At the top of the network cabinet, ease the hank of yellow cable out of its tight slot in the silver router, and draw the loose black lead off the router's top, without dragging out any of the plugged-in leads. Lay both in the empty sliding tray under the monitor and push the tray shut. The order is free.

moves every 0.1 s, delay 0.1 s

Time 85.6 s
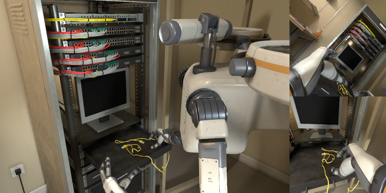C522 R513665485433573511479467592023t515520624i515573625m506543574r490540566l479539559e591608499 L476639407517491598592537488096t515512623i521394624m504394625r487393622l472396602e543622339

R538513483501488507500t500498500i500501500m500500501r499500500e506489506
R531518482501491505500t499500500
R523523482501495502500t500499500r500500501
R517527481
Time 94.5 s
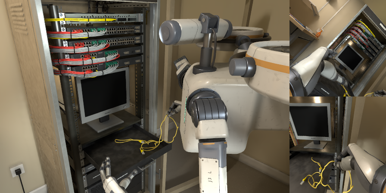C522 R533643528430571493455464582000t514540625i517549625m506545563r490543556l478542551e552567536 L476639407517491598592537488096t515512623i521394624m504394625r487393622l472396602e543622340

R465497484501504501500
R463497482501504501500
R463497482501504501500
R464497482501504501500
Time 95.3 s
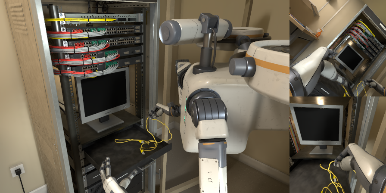C522 R503640513428569503466461586000t514540625i517549625m506545563r490543556l478542551e554574536 L476639407517491598592537488096t515512623i521394624m504394625r487393622l472396602e543622340

R464499480500503500500e508535492
R466500479499503500500e504539489
R465501479499502500500
R465502479499502499500
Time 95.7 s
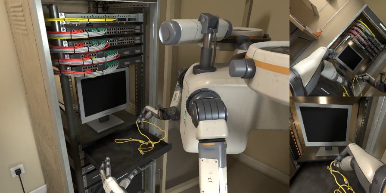C522 R488640504428569506471462588000t514540625i517549625m506545563r490543556l478542551e557590531 L476639407517491598592536488096t515512623i521394624m504394625r487393622l472396602e543622339

R465503478499502498500
R466503478499502498500
R467504478499503498500
R467506478498503497500
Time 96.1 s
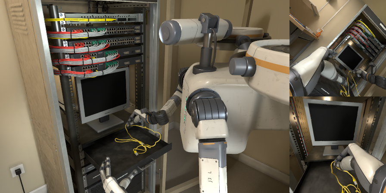C522 R473642495430571508473464589000t514540625i517549625m506545563r490543556l478542551e551609520 L476639407517491598592537488096t515512623i521394624m504394625r487393622l472396602e543622339

R467507477498503497500
R467510478499503497500
R469514479499504495500e476525462
R473521481498505494500e479521462
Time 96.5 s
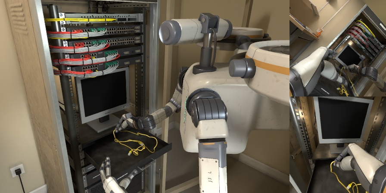C522 R459646485434575510477467591000t514540625i517549625m506545563r490543556l478542551e540622505 L476639407517491598592537488096t515512623i521394624m504394625r487393622l472396602e543622339

R478527484498505494500e484518463
R484532489498505493500e490514466
R490536493498505493500
R494536496499505494500
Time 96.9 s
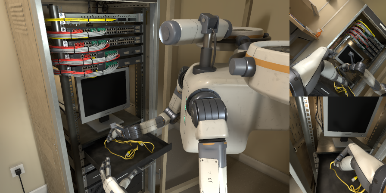C522 R450659479444582513481472594000t514540625i517549625m506545563r490543556l478542551e535628490 L476639407517491598592537488096t515512623i521394624m504394625r487393622l472396602e543622339

R497534498499505494500
R500530499499504494500
R501527500499504495500
R501523500499503496500
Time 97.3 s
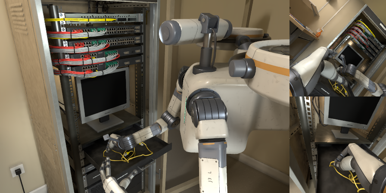C522 R450674479452586516485475596000t514540625i517549625m506545563r490543556l478542551e532629483 L476639407517491598592537488096t515512623i521394624m504394625r487393622l472396602e543622339

R501519500499502497500
R500511500499501498500
R500504500
hold
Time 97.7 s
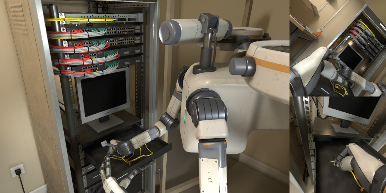C522 R450680479456588516487476596000t514540625i517549625m506545563r490543556l478542551e531629481 L476639407517491598592537488096t515512623i521394624m504394625r487393622l472396602e543622339

hold
hold
Rt503514494i502489495m500500502r500499502l500499501
Rt501490499i498517502m500499507r500499503l501499503
Rt501478500i498527502m500499507r500498508l501497506
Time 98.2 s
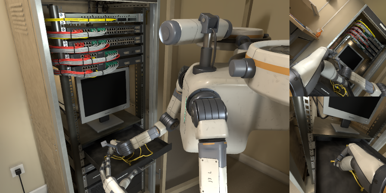C522 R450680479456588516487476596000t514539624i517550625m506544566r490542558l478541552e531629481 L476639407517491598592537488096t515512623i521394624m504394625r487393622l472396602e543622339

Rt501470500i498533501m500500506r500499505l501498507
Rt500479500m500500502
Rt500491499i500508498m500500502r500500502l500500502
Ri500502499m500500503r500500502l500500501
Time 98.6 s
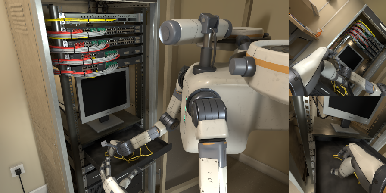C522 R450680479456588516487476596035t515512624i515582626m506544571r490541563l479539559e531629481 L476639407517491598592537488096t515512623i521394624m504394625r487393622l472396602e543622339

Rr500500502
hold
Rr500499501
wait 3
R501499500t500499500i500501500
R506495499500501500500
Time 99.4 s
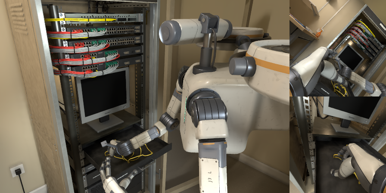C522 R450680479456588516487476596036t515512624i515582625m506544574r490540566l478539559e531629481 L476639407517491598592537488096t515512623i521394624m504394625r487393622l472396602e543622339

R511489498500502499500t500498500i500502500
R514485498500502499500
R514482499501502500500t500497500i500503500e513503500
R514477501501502501500e516504497
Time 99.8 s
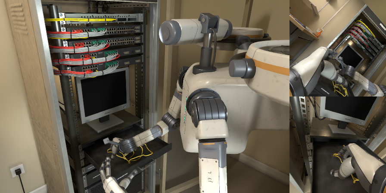C522 R456674478457589517490476597039t515510624i515584625m506544574r490540566l478539559e535630482 L476639407517491598592537488096t515512623i521394624m504394625r487393622l472396602e543622339

R514472502502502502500t500497500i500503500e518504495
R513467504503502504500
R511465505504502504500t500497500i500503500e512501500
R510465506505502504500e511501498
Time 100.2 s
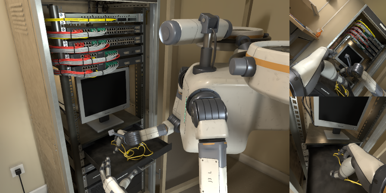C522 R461660480454586522493472596044t515507624i515587625m506544574r490540566l478539559e542631481 L476639407517491598592537488096t515512623i521394624m504394625r487393622l472396602e543622339

R510467505504502504500t500498500e512502494
R508474504503501503500e509502496
R505482503502501503500
R503491502
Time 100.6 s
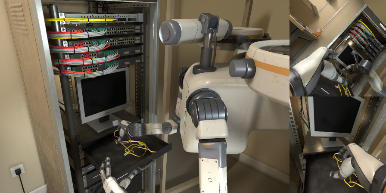C522 R464649481450582526496468595046t515505624i515589625m506544574r490540566l478539559e546632480 L476639407517491598592537488096t515512623i521394624m504394625r487393622l472396602e543622339

R501497501501500500500
hold
hold
hold
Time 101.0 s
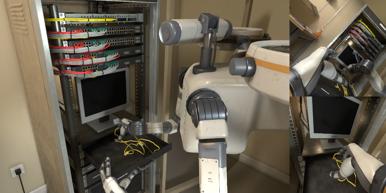C522 R465648482450582527496467594046t515505624i515589625m506544574r490540566l478539559e546632480 L476639407517491598592537488096t515512623i521394624m504394625r487393622l472396602e543622339

hold
hold
hold
hold
R497508499498502500500t500498500i500502500
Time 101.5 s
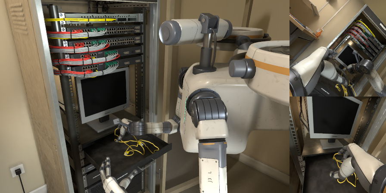C522 R465648482450582527496467594046t515505624i515589625m506544574r490540566l478539559e546632480 L476639407517491598592537488096t515512623i521394624m504394625r487393622l472396602e543622339

R494517498496505499500t500496500i500504500
R492523497495507498500
R492526497494508497500t500496500i500504500
R491527498493509497500
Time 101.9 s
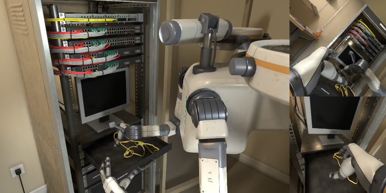C522 R461659481456586525506475597053t515500624i515594625m506544574r490540566l478539559e542632475 L476639407517491598592537488096t515512623i521394624m504394625r487393622l472396602e543622339

R491527498493509497500t500497500i500503500
R491527497494508497500
R492527497494508497500t500496500i500503500
R492526498493508497500i500503500
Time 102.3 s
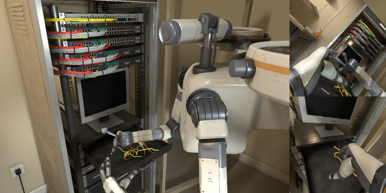C522 R458669480462590523517482597058t515497624i515596625m506544574r490540566l478539559e536632468 L476639407517491598592537488096t515512623i521394624m504394625r487393622l472396602e543622339

R492526498493508497500t500496500i500504500e480495496
R496521503495507497500
R500514511496506498500t500496500i500504500
R505507515
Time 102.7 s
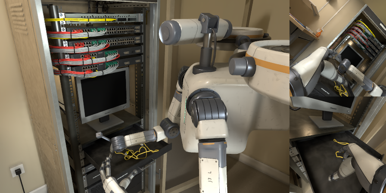C522 R457679481468593519527490596065t515492624i515602625m506544574r490540566l478539559e530630467 L476639407517491598592536488096t515512623i521394624m504394625r487393622l472396602e543622339

R509501518499502500500t500496499i500503499
R511497518500502500500
R511495518501501500500i500504499
R511489516502500501500i501504499
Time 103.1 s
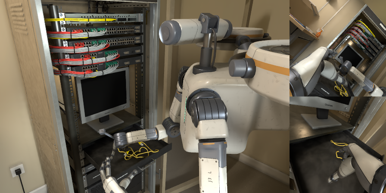C522 R461678489468593520529490595070t515489623i515603624m506544574r490540566l478539559e534631471 L476639407517491598592537488096t515512623i521394624m504394625r487393622l472396602e543622339

R510481514503499501500
R510472510505498502500e512501514
R509466508506497503500
R509464507506497503500
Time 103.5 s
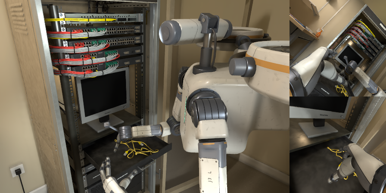C522 R465666494464590524527485595071t515488623i515606624m506544574r490540566l478539559e540632477 L476639407517490598592537488096t515512623i521394624m504394625r487393622l472396602e543622339

R509465507506497503500
R507471506505497502500
R505479504504498501500
R503489502502499501500
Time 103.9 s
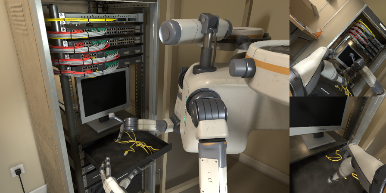C522 R468654496460587529523479595071t515488623i515606624m506544574r490540566l478539559e543632480 L476639407517491598592537488096t515512623i521394624m504394625r487393622l472396602e543622339

hold
hold
hold
hold
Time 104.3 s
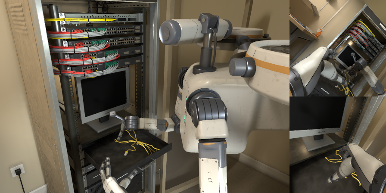C522 R468653496460587529523479595071t515488623i515606624m506544574r490540566l478539559e544632481 L476639407517491598592537488096t515512623i521394624m504394625r487393622l472396602e543622339

hold
hold
hold
hold
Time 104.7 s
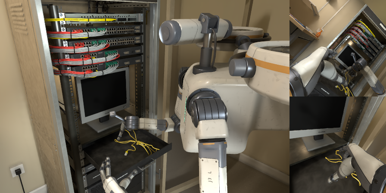C522 R468653496460587529523479595071t515488623i515606624m506544574r490540566l478539559e544632481 L476639407517491598592537488096t515512623i521394624m504394625r487393622l472396602e543622339

hold
Rt505502501i500502499m500500501
Rt532522502i502512495m499499515r500499505l501500501
Rt556552490i507527485m498529546r498509535l500499513
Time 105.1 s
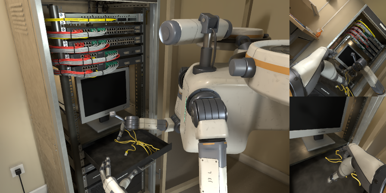C522 R468653496460587529523479595066t526494625i516608623m506543579r490540567l479539560e544632481 L476639407517491598592537488096t515512623i521394624m504394625r487393622l472396602e543622339

Rt552578469i509533477m498581543r494551554l492521540
Rt516586454i508523481m499601512r492595530l482564537
Rt484566461m500573484r493587499l481577512
Rt477536477r499547482l488559485
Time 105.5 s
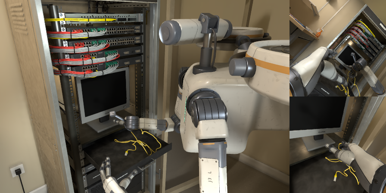C522 R468653496460587529523479595034t571590582i525638604m504641613r482626613l462596603e544632481 L476639407517491598592537488096t515512623i521394624m504394625r487393622l472396602e543622339

Rt486514492i501504495m500510491r501513490
Rt494504498i502506493m500508492r501509491l500508492
Ri502506492m500508492l501503497
Ri501504495m500504496
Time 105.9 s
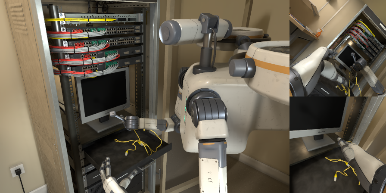C522 R468653496460587529523479595029t556604574i527642599m504654601r482643599l460622586e544632481 L476639407517491598592537488096t515512623i521394624m504394625r487393622l472396602e543622339

Ri500500499m501500500
Rm500499501
Ri500500499m500499501l500500499
Ri500503496
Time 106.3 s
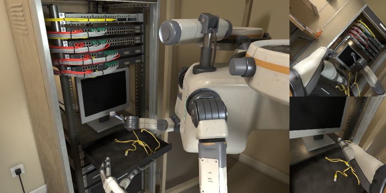C522 R468653496460587529523479595027t556604574i527639602m504654601r482645598l460623586e544632481 L476639407517491598592537488096t515512623i521394624m504394625r487393622l472396602e543622339

Rl500500499
hold
hold
hold
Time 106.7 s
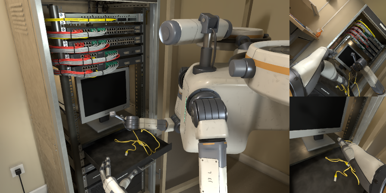C522 R468653496460587529523479595028t556604574i526640601m504654602r482645598l460623585e544632481 L476639407517491598592537488096t515512623i521394624m504394625r487393622l472396602e543622339

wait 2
Rt502499501i500502498m500499501
Rt517483510i497495505m500482515r500494506l500499502
Rt522455528i493481515m499435523r502458522l502482515
Rt502428542i490474519m501401493r505413508l509444518
Rt460412540i492473516m502417457r507410468l516422488
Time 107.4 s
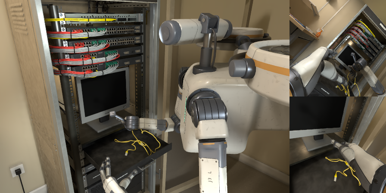C522 R468653496460587529523479595026t576562602i519624615m505583623r484595620l464598602e544632481 L476639407517491598592537488096t515512623i521394624m504394625r487393622l472396602e543622339

Rt445432523i497482509r505446449l515440460
Rt454462506i498491504m500492476r503484465l512477461
Rt478480497m501498493l505498482
Rt491489497m501499496r500499494l501500494
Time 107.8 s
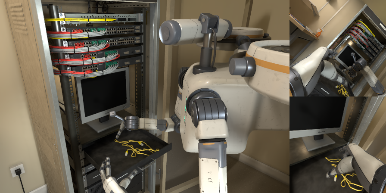C522 R468653496460587529523479595065t519494625i515605624m505544577r490540570l478539562e544632481 L476639407517491598592537488096t515512623i521394624m504394625r487393622l472396602e543622339

Rt496494498l501500497
Rr500500498
R499498499501499501500t499502501i500499501r500500499
R499495497503496502500
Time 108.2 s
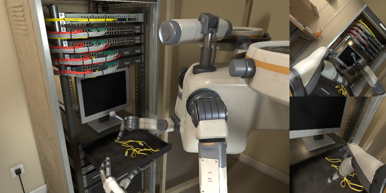C522 R468653496459586530523478595070t515488623i515605624m506543574r490540566l479539559e544632481 L476639407517491598592537488096t515512623i521394624m504394625r487393622l472396602e543622339

R499492493506493503500t500503501i500498501
R498489490508491505500e511500501
R498486489509489507500t500502501i500498501e515501498
R498485488510488507500e518501497
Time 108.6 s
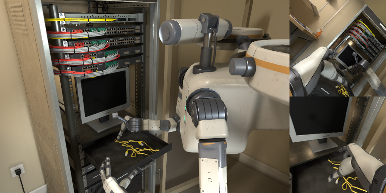C522 R467648493449580533512469594066t515492624i515603625m506543574r490540566l479539559e548632481 L476639407517491598592537488096t515512623i521394624m504394625r487393622l472396602e543622340

R498485488511487507500t500502500i500496501e516500500
R497485488511488507500t500508502i500491502m500500498r500500498l500501499
R497485488511488507500t500503501i500498501m500501500r500501500l500501500
R497485489511487507500t500509501i500493501m500500498r500500499l500500499
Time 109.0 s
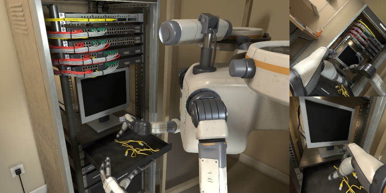C522 R465641487435568534499455589057t515497626i515596626m506543573r490540565l479539559e553631484 L476639407517491598592537488096t515512623i521394624m504394625r487393622l472396602e543622339

R498486489510487507500t500498500i500501500m500500501r500500501l500500501
R498486489510488507500t500505501i500493501m500500499r500500499l500500499
R498486489511488507500t500495499i500503499m500500501r500500501l500500501
R497486489511488507500t500505500i500495500m500500499r500500499l501500499
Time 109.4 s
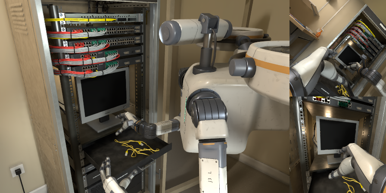C522 R464634482423556530488440579053t516500626i515592627m506543573r490540565l478539559e556629491 L476639407517491598592537488096t515512623i521394624m504394625r487393622l472396602e543622339

R497486489510487507500t500497498i500504498m500500501r500500501l501500501
R497485489510487507500t500496499i500504499
R497485489510488507500t499501500i500498500m499500500r500501500l500499500
R497485489511488507500t500501500i500500499m500500501r500500501l500500501
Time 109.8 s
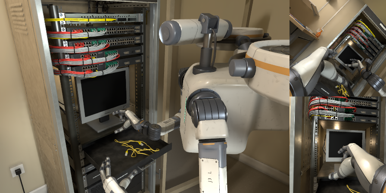C522 R462627477413543522481427566056t515497625i515595626m506543574r490540566l479539559e557626498 L476639407517491598592537488096t515512623i521394624m504394625r487393622l472396602e543622339

R497486490511487507500t500504500i500496500m500500499r500500499l500500499
R497486490510487506500t500499499i500501499m500500501r500499500l500500501
R497485490510488506500i500498500
R497485490511488507500t500506501i500491501m500500499r500500499l500500499
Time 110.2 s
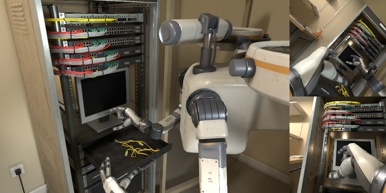C522 R460619472405530510478415548053t515499624i515591625m506543574r490540566l479539560e555622505 L476639407517491598592537488096t515512623i521394624m504394625r487393622l472396602e543622339

R496485490511487507500t500502500i500497500m501500500r500501500l501500500
R496485490510487507500t500509500i500492500m500500498r500501499l500500499
R496484490510487507500t500497499i500502499m500500501r500500501l500500501
R495482490511488507500t500499500i500504500
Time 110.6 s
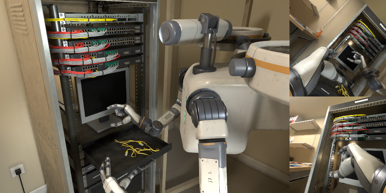C522 R459613467402521497479407532043t515505625i515585626m506543573r490540565l479539559e553616513 L476639407517491598592537488096t515512623i521394624m504394625r487393622l472396602e543622339

R495484492509490505500t500498500
R497491496e507500498
R499497499501499501500e520511484
Re524515478
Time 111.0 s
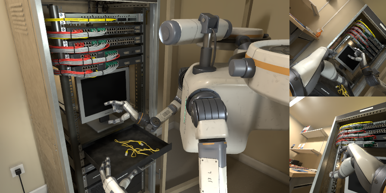C522 R457608464402517489481404522048t515503625i515590626m506543574r490540566l479539560e555616513 L476639407517491598592537488096t515512623i521394624m504394625r487393622l472396602e543622340

R500500500e523515476
Re522514474
R500499501e520513472
Re519511471
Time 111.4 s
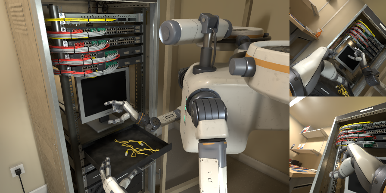C522 R457608464402517489481404522048t515503625i515590626m506543574r490540566l479539560e564622502 L476639407517491598592537488096t515512623i521394624m504394625r487393622l472396602e543622339

Re516510470
Re513508470
Re511507471
Re509506472
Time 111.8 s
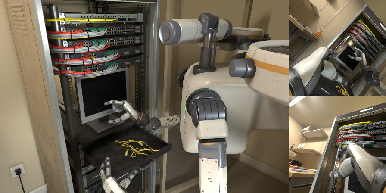C522 R457608465402517489481404522048t515503625i515590626m506543574r490540566l479539560e571626489 L476639407517491598592537488096t515512623i521394624m504394625r487393622l472396602e543622339

R500500500e507505474
R500499500500500501500e505503476
Rt500499500e504502478
R496491498504497501500t500502500i500498500l500500499
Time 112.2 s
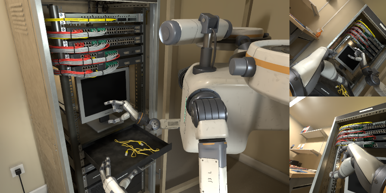C522 R457609464402517489481404522048t515503625i515590626m506543574r490540566l479539560e574627479 L476639407517491598592536488096t515512623i521394624m504394625r487393622l472396602e543622339

R490477494509492503500t500510500i500490500m500500498r500500498l500500498e486503513
R485463492512489505500t500504500i500496500m500500499r500500499l500500499
R482456492512489504500t500512500i500489500m500500497r500500498l501500498
R481452493512491503500t500495500i500506500m500500501r500500501l501500501
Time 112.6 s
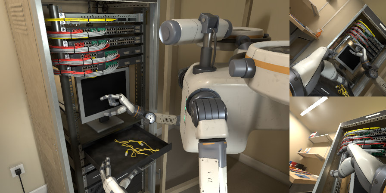C522 R451594461403514478485401505037t515510625i515582626m506543573r490540565l479539558e563629487 L476639407517491598592537488096t515512623i521394624m504394625r487393622l472396602e543622340

R481450494511493502500
R483448496509496501500
R485447498507499500500
R488446500506503499500
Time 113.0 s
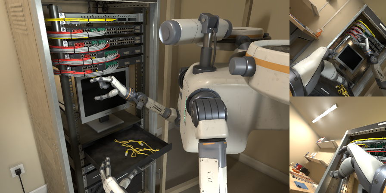C522 R443572459405516474486401490046t515505625i515589626m506543574r490540566l479539559e543629490 L476639407517491598592537488096t515512623i521394624m504394625r487393622l472396602e543622340

R490446502504506498500e442494482
R493447504502509497500e439485489
R495447506501512496500e438474499
R498446507500514496500e438463501
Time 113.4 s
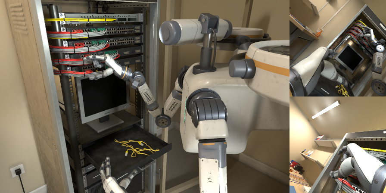C522 R440549461403521487480403488047t515504625i515589626m506543574r490540566l479539559e517623485 L476639407517491598592537488096t515512623i521394624m504394625r487393622l472396602e543622339

R501446508499516496500t500499500i500502500e440453503
R505451509498516495500e447446506
R508456511498517496500t500497500i500503500e457444504
R512461512498517496500e466447498
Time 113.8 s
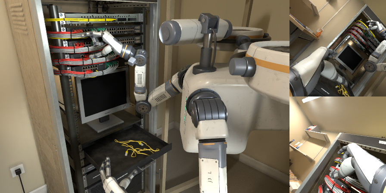C522 R442525467405528513472404497050t515502625i515592626m506543574r490540566l479539559e494601486 L476639407517491598592536488096t515512623i521394624m504394625r487393622l472396602e543622339

R514467511497517496500t500497500i500503500e474448500
R517472512497518497500t500497500i500503500e481451502
R518476513497518497500t500497500i500503500e486454498
R519477513497517497500t500497500i500503500
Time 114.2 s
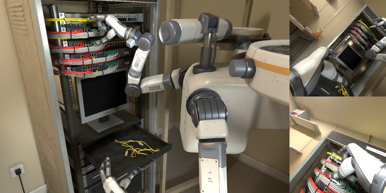C522 R449515472411533533468406508055t515499625i515595626m506543574r490540566l479539559e485579486 L476639407517490598592537488096t515512623i521394624m504394625r487393622l472396602e543622340

R519477513497517497500t500497500i500503500
R519480517496516497500t500497500i500503500
R519482524495516497500t500497500i500502500
R517487530495514497500t500497500i500502500e500480498
